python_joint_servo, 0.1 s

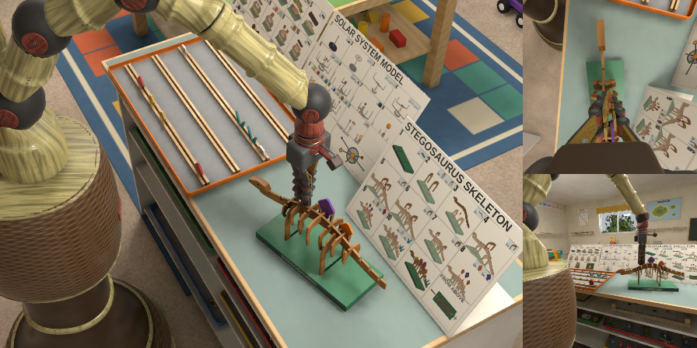R joints 10 28 23 84 0 45 -138, 651 -112 178, -1 0 -100, 79 62 0, 4. Torso joints 246. Camera 462 -1217 1466, 5 67 -74, 100 -9 -1
arm.servo_j([0.179, 0.494, 0.394, 1.473, -0.002, 0.780, -2.417])
arm.gripper.move(0.004)
torso.move(0.246)

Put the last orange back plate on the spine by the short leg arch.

arm.gripper.move(0.019)
